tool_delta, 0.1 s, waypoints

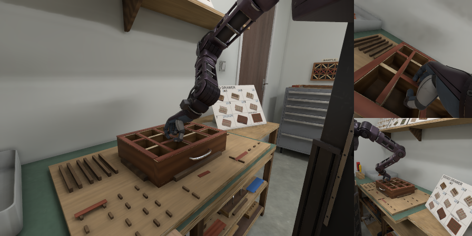R -17 215 523, -19 97 -17, -67 0 74, 13, tips 14 21 90, 15 57 92, 5 36 61, -9 34 52, -19 34 47. Base. Camera 322, 0 25 97, 100 0 0

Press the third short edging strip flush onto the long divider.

R497498506500501500501t500500500i500500500m500500501r500500501l501499502 B500500500
